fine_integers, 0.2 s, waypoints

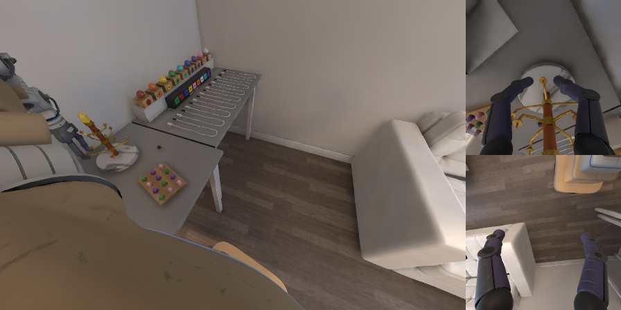R 340 -375 302, 0 0 -100, 0 100 0, 126, tips 0 -74 146, 0 74 147. L 122 780 98, 0 0 -100, 44 90 0, 33, tips 0 25 146, 0 -25 146. Base. Head 32 50. Camera 86 43 585, 54 34 -77, 53 -85 0
33950,-37475,30223,-5,-31397,1,12610,0,-7439,14612,0,7364,14674,12223,78017,9770,-7146,-30567,-66,3331,0,2522,14589,0,-2469,14646,0,0,0,5591,8727

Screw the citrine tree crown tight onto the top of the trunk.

33955,-37467,30227,-4,-31401,-16,12610,0,-7436,14613,0,7360,14675,12185,77973,9769,-7110,-30570,-52,3143,0,2277,14591,0,-2224,14649,1,3,-3,5572,8732
